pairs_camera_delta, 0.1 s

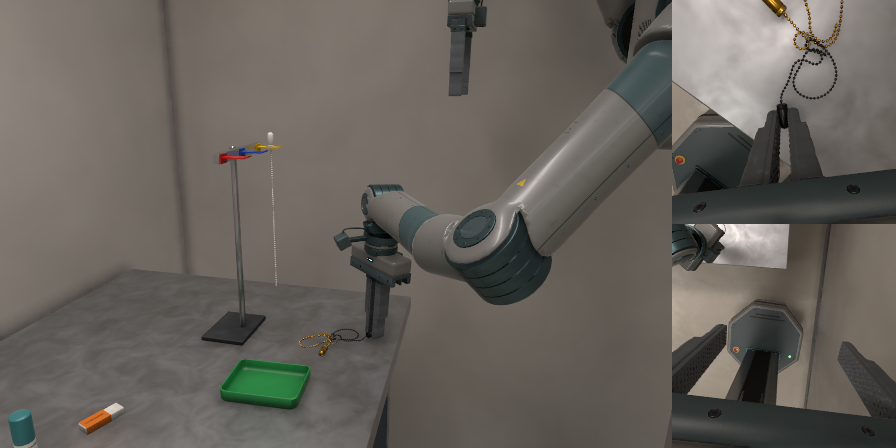R 257 -281 1046, 1 96 27, 33 -26 91, 128. L 78 210 998, -5 96 28, -56 -26 79, 10. Camera 491, 0 -96 -27

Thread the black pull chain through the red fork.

R: position x=+1 y=+0 z=-1 rotation rx=+0.0 ry=+0.0 rz=+0.1 | L: position x=+1 y=-3 z=-1 rotation rx=-1.0 ry=+0.1 rz=-0.5 grip=-3
